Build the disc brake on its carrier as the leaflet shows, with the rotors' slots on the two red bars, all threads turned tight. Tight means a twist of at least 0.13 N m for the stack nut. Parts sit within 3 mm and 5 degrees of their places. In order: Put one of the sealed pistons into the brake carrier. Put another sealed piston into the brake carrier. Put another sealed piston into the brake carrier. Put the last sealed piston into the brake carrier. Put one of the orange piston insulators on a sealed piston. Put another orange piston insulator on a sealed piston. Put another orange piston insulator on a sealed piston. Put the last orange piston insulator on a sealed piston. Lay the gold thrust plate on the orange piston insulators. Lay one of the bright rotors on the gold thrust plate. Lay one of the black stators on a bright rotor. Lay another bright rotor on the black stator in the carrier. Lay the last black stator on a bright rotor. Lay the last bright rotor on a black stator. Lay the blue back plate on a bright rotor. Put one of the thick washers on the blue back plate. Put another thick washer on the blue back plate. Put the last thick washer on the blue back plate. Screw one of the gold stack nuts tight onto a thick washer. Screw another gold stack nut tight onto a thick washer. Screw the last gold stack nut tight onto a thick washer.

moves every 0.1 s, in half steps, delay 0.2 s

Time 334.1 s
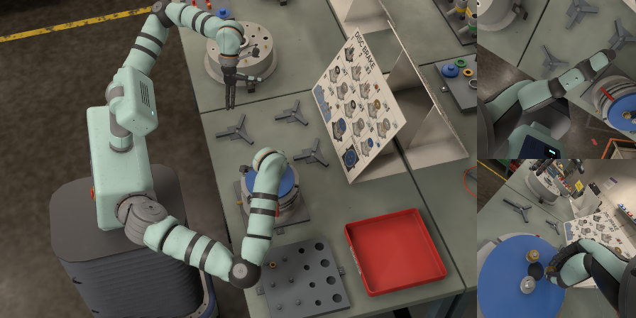C553 R500876522500600500538500592010t513528604i518550605m503551605e475865437 L468856576500541409519411459071t601496542i519411604m504415608e414829650

hold
Rt500507498i499496499m501496499
R498498499500494500500t500502500i500499500m500499500
R498498499500480500500t500499500i500501500m500501500
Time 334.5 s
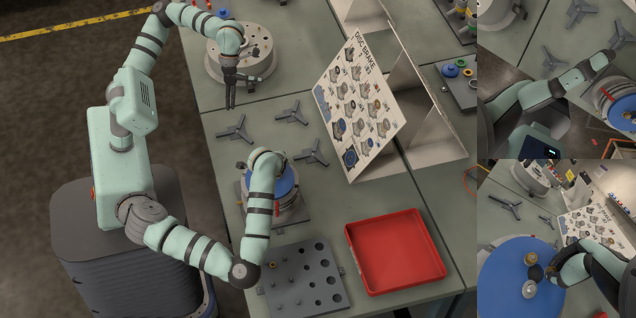C553 R500876522500600500545500589010t513528604i518550605m503551605e475864437 L468856576500541409519411459071t601496542i519411604m504415608e414829650

R498498499500464500500t500499500i500501500m500501500
R497498497498436499500t500498500i500502500m500502500
R498498496498408499500t499497500i500502500m500503500
R500498497500394500500t499495500i500505500m500505500
